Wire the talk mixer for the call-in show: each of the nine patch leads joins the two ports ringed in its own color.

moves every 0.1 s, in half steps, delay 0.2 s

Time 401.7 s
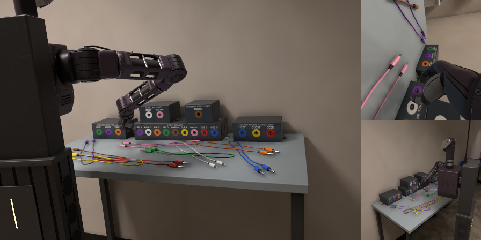C511 R435579591537573557416500554024t512514604i513565605m505537562r492534555l482533550e491511531

R484500499500462500500
R484500499500462500500
R484502499500462500500
R487506500500464500500
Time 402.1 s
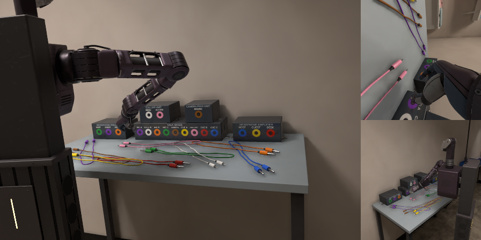C511 R432579591520573565404500529024t512514604i513565605m505537562r492534555l482533550e493508529

R487506500500464500500
R489506498500466500500
R490504500500474500500
R493502500500484500500
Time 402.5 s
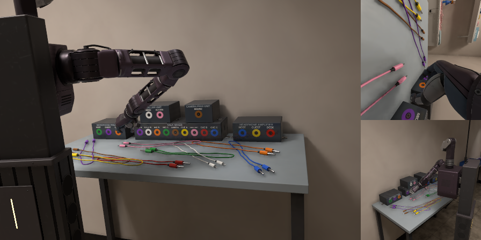C511 R429580592503573568400500504024t512514604i513565605m505537562r492534555l482533550e493507530

R494500499500492500500
hold
R499500498
hold
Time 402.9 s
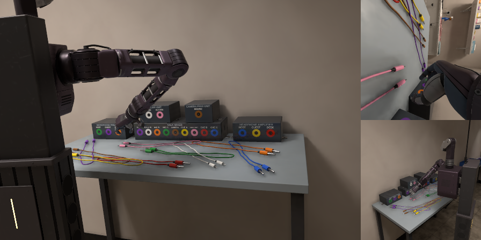C511 R428581592495573568400500493024t512514604i513565605m505537562r492534555l482533550e492507530

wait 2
R498512504
R499528508
R498542511
R497546510498500501500
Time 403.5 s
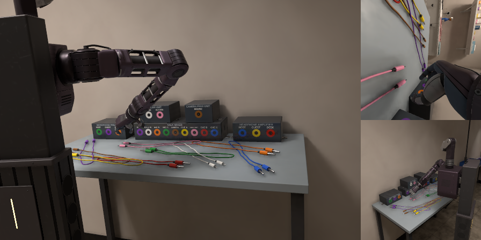C511 R428584592495573568400500493024t512514604i513565605m505537562r492534555l482533550e492510531

R498542504
R498532501500502500500
R499518498502506499500
R499508498502512499500
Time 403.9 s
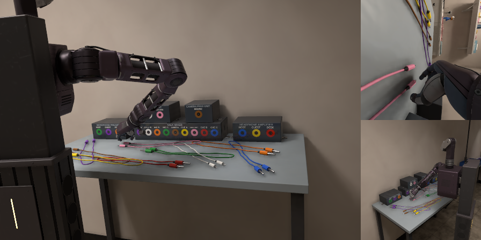C511 R428592594495574568400500493024t512514604i513565605m505537562r492534555l482533550e490518531

R497502500500524500500
R497500500500532500500
R497498500500538500500
R500498500500540500500e497514500
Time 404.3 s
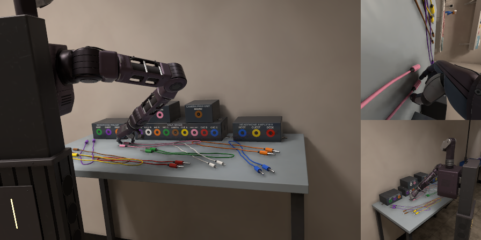C511 R428594594503573568400500505024t512514604i513565605m505537562r492534555l482533550e490520530

R500498500500540500500
R500500500500538500500
R502500499500538500500
R503498498502540499500
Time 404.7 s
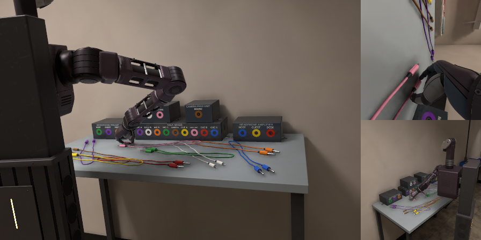C511 R429593594522573564405500532024t512514604i513565605m505537562r492534555l482533550e489524530

R503500498502540499500
R504500499500538500500
R506500501500538500500e482516516
R506498498500536500500
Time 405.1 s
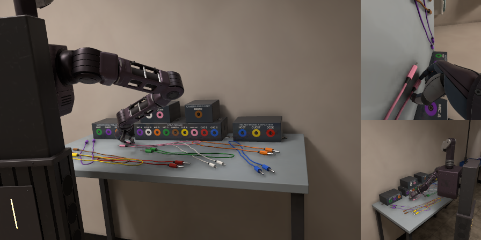C511 R430593594539573556418500557024t512514604i513565605m505537562r492534555l482533550e486529532

R509496496502526499500
R514494495502514499500
R511488494500494500500
R505482494500478500500t501505500i500496500
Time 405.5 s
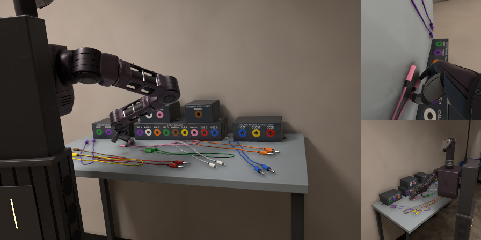C511 R432593593550573547432499573024t512514604i513565605m505537562r492534555l482533550e484531534

R501474494500472497500
R500472497502474499500t500505500
R500478500502470499500t500504500i500497500
R500486497503464498500t500503500i500497500
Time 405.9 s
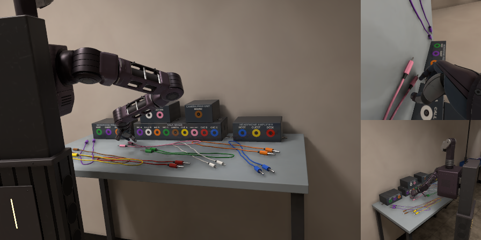C511 R434589592544573553423500564019t513517604i513562605m505537562r492534555l482533550e489526530

R502490496505462496500i500497500
R502492496504462499500
R502492499504462499500t500506499i500494499m500500498r500500498l501500498
R502492499503460498500t500501500i500499500m500500499r499500500l501500500
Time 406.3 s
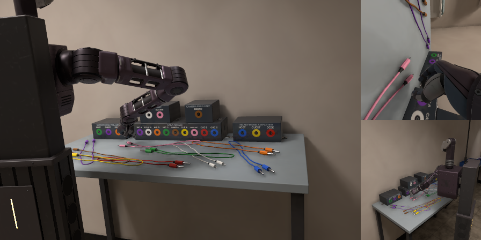C511 R434586592530571564410500543014t513521604i513559605m505537562r492534555l482533550e493521525

R500490497503460498500t500505499i500496499r500500499l500500499
R503490498504462499500t500500501i500501500m500500501r500500501l500500501
R503492498506462501500t500504499i500496499m500500499r500500499l500500499
R503492498504462499500t500499500i500501500m500500501r500500501l500500501
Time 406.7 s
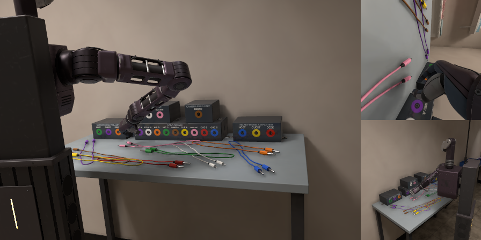C511 R434584592512569572401500516009t513524604i513555604m505536561r491534555l482533549e495517522

R502492499503462500500t499497500i499502501
R502492499503460500500
R502494496503460500500t500497501
R502496493504462499500e498506501
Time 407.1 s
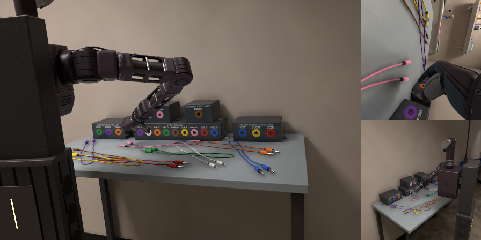C511 R434583592491566574401499489010t513524604i513557605m505536562r492534555l482533550e496514522

R504498492504462502500
R507500492504464502500
R504500495503470500500
R500500497503478500500
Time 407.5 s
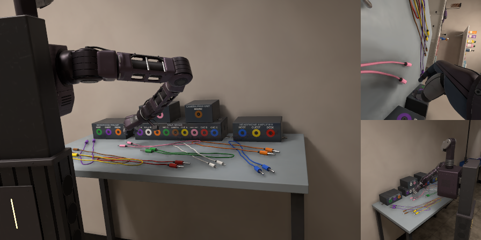C511 R435582590471564571407499462013t513521605i512558605m505536562r492534556l482533550e495515523

R499498498501488502500
hold
hold
hold
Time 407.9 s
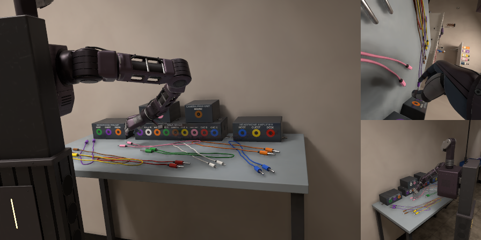C511 R435582590461563567413499450013t513521605i512558605m505536562r492534556l482533550e495516524

hold
R494508505499494498500
R488520511500490497500
R485536514502488499500
R487544512502490499500
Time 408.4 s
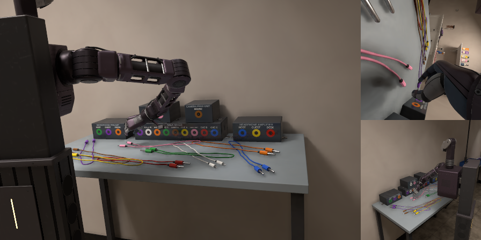C511 R434584591459563566415500447013t513521605i512558605m505536562r492534556l482533550e493517527

R493544508
R497536502
R499524498500500500500
R498514497
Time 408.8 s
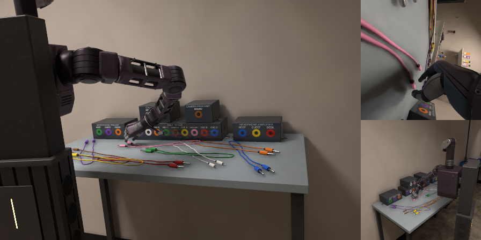C511 R432593593456563564418500443013t513521605i512558605m505536562r492534556l482533550e489523531

R499506498
hold
hold
Rt501506500i501495500
hold
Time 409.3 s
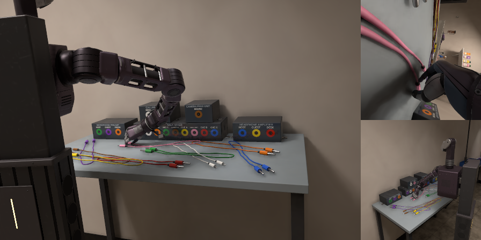C511 R432594593456563564418500443013t512521605i512557605m505536562r492534556l482533550e488524531

Rt501506500i501494500
Rt501506500i501494500
Ri501493500
Rt501501499i501495499
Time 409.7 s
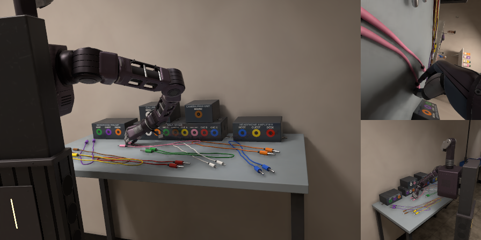C511 R432594592456563564418500443005t512527605i513554606m505536562r492534556l482533550e488524531

Rt501509497i502488496m500500499r500500499l501500499
Rt501516494i503482493m500500497r500500497l501500498
Rt502521492i504479492
R500498500m500500497l501500498
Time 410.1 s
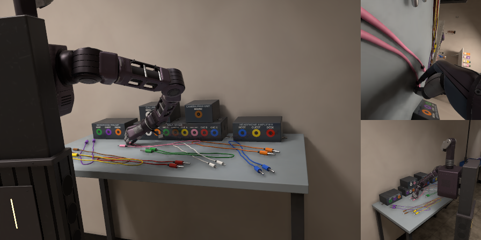C511 R432594592455563564418500443000t513531604i513551605m505537560r492534554l482533549e488524531

R500490500t502518493m500500497r500500498l501500498
R498476501t502515494i503483493r500500498
R497462500t501510497i502489496m500500497r500500498l500500498
R497462500t501508498i501491497r500500498l500500498
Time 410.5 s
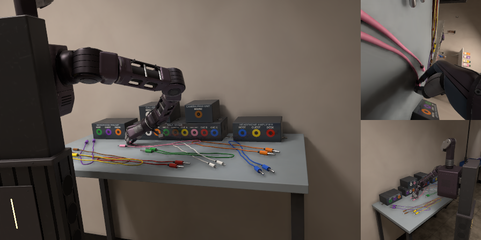C511 R433592593456563564418500443000t512531604i513550606m505537557r492534552l483533547e489523530

R499470498m500500498r500500498
R499484498t501509497m500500498r500500498l500501498
Rm500500498r500501498
R497498500
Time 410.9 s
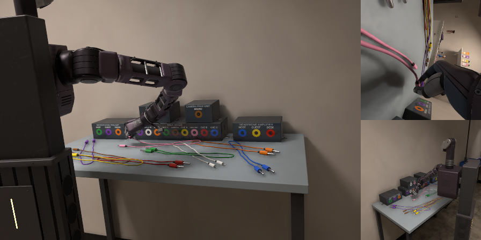C511 R433586593456563564418500443001t512530605i513550606m505537555r492533549l482533545e491519529

hold
hold
R505494494500504500500
R516486488500510500500
R533476478500518500500
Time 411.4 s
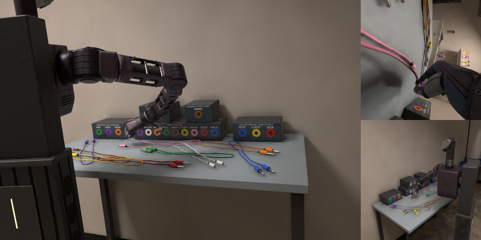C511 R433585592457563565417500445001t512530604i513550606m506537554r492534548l482534544e491519529

R547468470499526498500e536466441
R557470462499532498500
R562478459500534500500
R568486457500534500500
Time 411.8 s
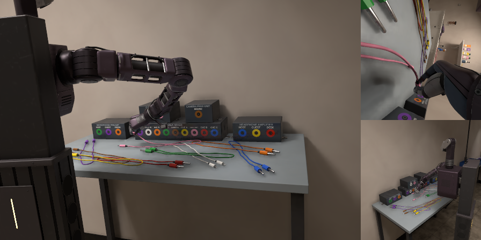C511 R442580587468564570409501459000t512531604i513550606m506537554r492534548l482534544e498513517

R570490457500534500500
R566488458500532500500
R560486463500530500500
R542486473500524500500
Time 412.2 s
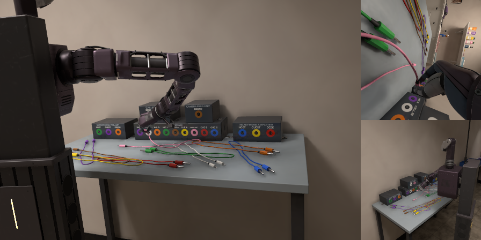C511 R457578579486563576402500482000t513531604i513550606m506537554r492534548l482534544e503510500

R525492484498514501500
R512496493500506500500
hold
hold
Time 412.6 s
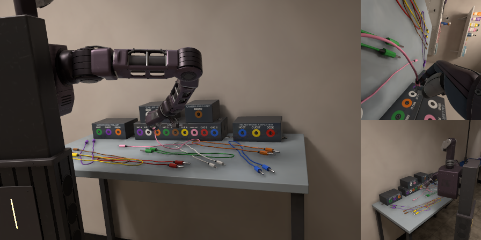C511 R464576574495564577400500494000t513531604i513550606m506537554r492534548l482534544e504508492

hold
B495501500
B483503500
B469506500
B460508501
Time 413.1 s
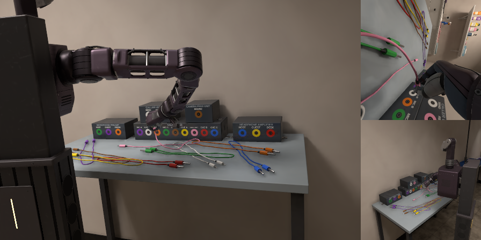C511 R464577574495564577400500494000t513531604i513550606m506537554r492534548l482534544e503508489

B461508501
B473506500
hold
R501506512497500500500
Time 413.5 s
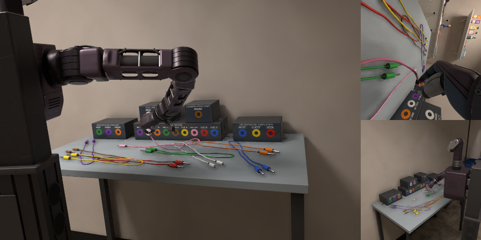C511 R459575557495563578400500493000t512531604i513550606m506537554r492534548l482534544e498508474

Rt502510497m500501499r500501499l500501499
hold
hold
hold
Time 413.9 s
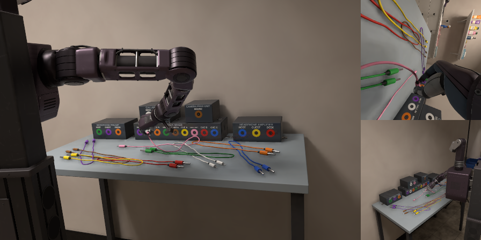C511 R459577558495564577400500493001t513531604i513550606m506537553r492535548l482534543e498508475

hold
hold
hold
hold
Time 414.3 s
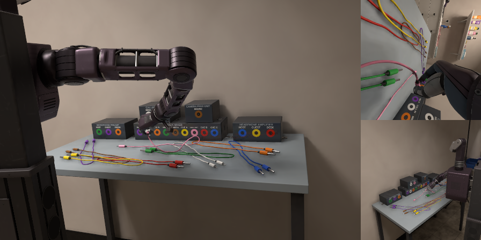C511 R459576557495564577400500493001t513531604i513550606m506538553r492535547l482535543e498508474

hold
hold
hold
hold
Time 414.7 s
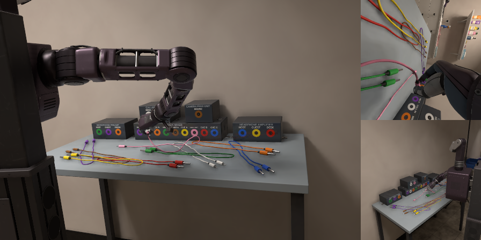C511 R459576557495564577400500493001t513531604i513550606m506538553r492535547l482535543e498508474

hold
hold
hold
hold
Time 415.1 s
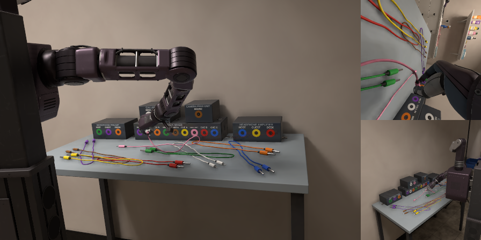C511 R459576557495564577400500493001t513531604i513550606m506538553r492535547l482535543e498508474

R511500504500504500500
R526502511500510500500
R552504519500520500500
R570506527500528500500
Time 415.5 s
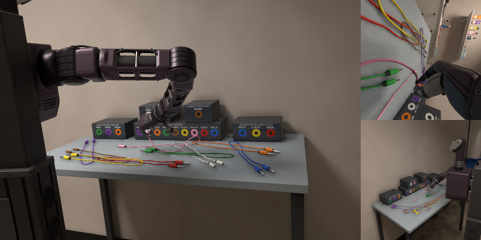C511 R460576558497564577400500495001t513531604i513550606m506538553r492535547l482535543e498508474

R586508531500532500500
R590508533500534500500
R592506536500536500500
R594508535499536498500t500509497r499501500
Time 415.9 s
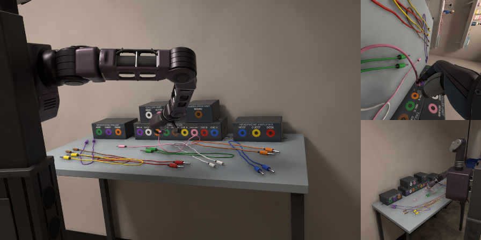C511 R476578563511564576401500515001t514531604i513551606m506538553r492535547l482535543e498509475

R590512533499534498500t500511496i502489496
R581516532500530500500t500513495i502487495
R563522530500524500500t501515494i503485494
R539526526500516500500t501516493i503483493
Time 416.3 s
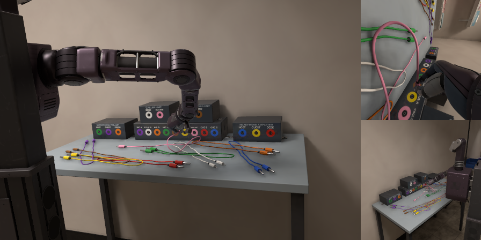C511 R496580570529564571408500538001t513531604i513551606m506538553r491536547l482535543e497511480

R519522518t501518493i503481493
R507514510t501516494i503483494
R500506503t500510497i502489497r500501499
Rt500508498i502490497
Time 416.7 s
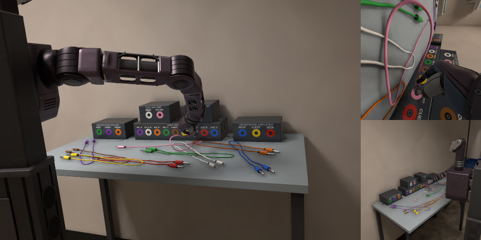C511 R504585575535565568412500547000t513532604i513551606m506538553r491536547l482535543e496515485

hold
R497498500
Rt501507497i501491497r500499500
Rm500500501r500499501l500500501
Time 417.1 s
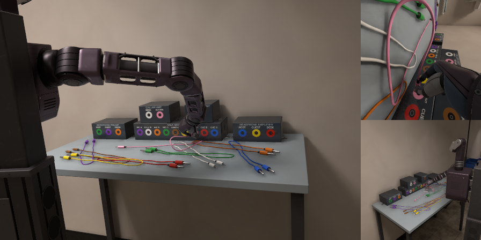C511 R504586575535564568412500547001t513531605i514551606m506538553r491537547l482535543e496515485

Rt501506498i501492498
Rt501508497i501491497
Rt500509497i501490497
R500498500502498499500
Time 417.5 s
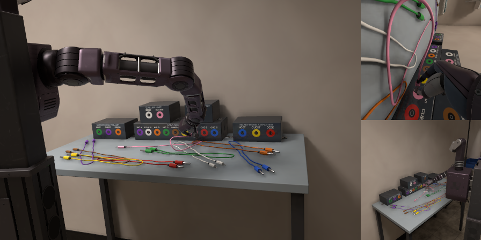C511 R504586575535564568412500547001t513531604i514551606m506538553r491536548l482535543e496515485

R500500500506492495500
R500500500511486494500
R500500500512486496500m500500499r500501499l500500499
R500498500509490498500
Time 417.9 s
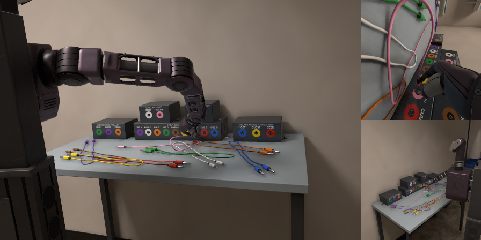C511 R504586575534562571410500543001t513531604i513551606m506538553r491536548l482535543e496516485

R500498500504494499500
R500498500502498499500
hold
hold
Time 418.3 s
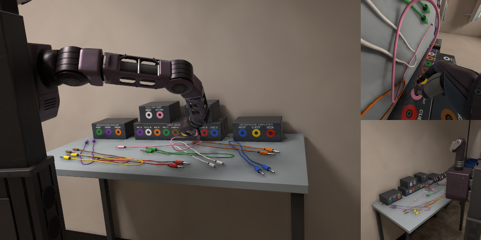C511 R504586575530558576407499537001t513531604i513551606m506538553r491537547l481535543e496517486

hold
R498500501500498500500
R501500504500494500500
R502500509
R503498510500496500500
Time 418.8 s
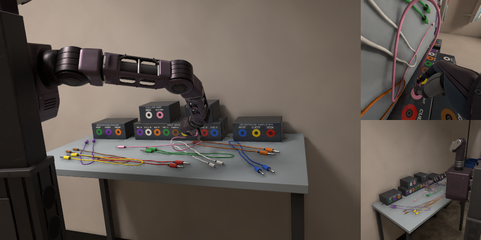C511 R504586575529558576407499536001t513531604i513551606m506538553r491537547l481535543e495518487

R502498509
R500498507
hold
hold
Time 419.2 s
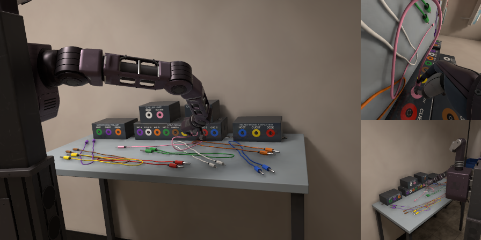C511 R505586578527558577406499534001t513531604i513551606m506538553r491537547l481535543e495518489

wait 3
R500498503t501510497i502488496
R502498506t501511497
R502498509
R502500509t501512496i502487495
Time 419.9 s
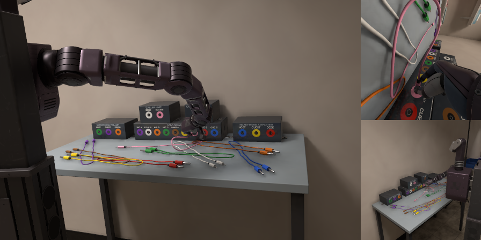C511 R506586578527558577406499534000t513531604i513551606m506538553r491537547l481535543e495519490

Rt501513495i503485494
Rt501515495i503484494
Rt501517493i503482493
Rt501520491i502479490
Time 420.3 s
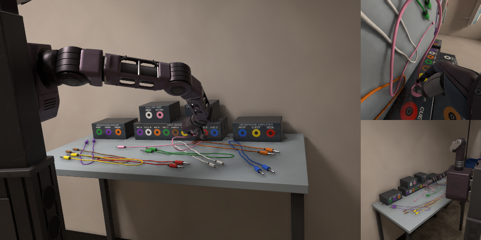C511 R506586579527558577406499534000t514532604i515550606m506538553r491537547l481535543e494519491

Rt501521490i502477489
Rt501514494i500483493
Rt501513495i499485494
Rt502516494i501482493
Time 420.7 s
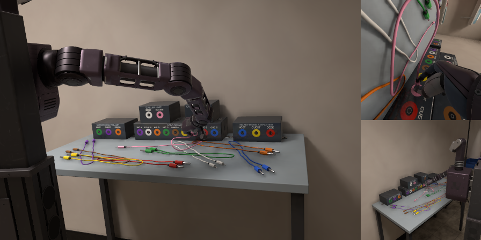C511 R506586579527558577406499534000t513532604i514550606m506538553r491537547l481535543e494519491

Rt502519492i503480491
Rt502522491i504477490
Rt503524489i505475488
R498498501t502520491i503478490
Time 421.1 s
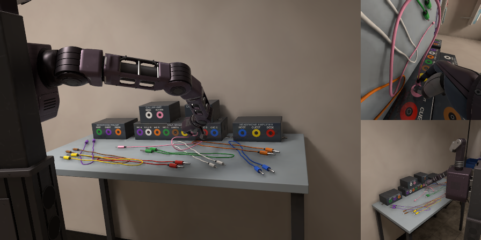C511 R506586579527558577406499534000t514532604i514550606m506538552r491537547l481535543e494519491

Rt501517493i502481492
Rt502519492i504479491
Rt502521490i504476489
R500500503t502522490i505476489
